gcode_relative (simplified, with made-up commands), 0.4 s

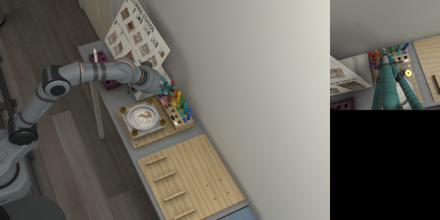R 799 33 999, 69 2 -72, 38 -86 34, 17. Base. Camera 299 -895 2295, 27 53 -81, 91 -41 4

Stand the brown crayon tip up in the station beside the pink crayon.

G91 G1 X0.4 Y-0.4 Z-1.7 A0.0 B0.0 C0.0 S10.8
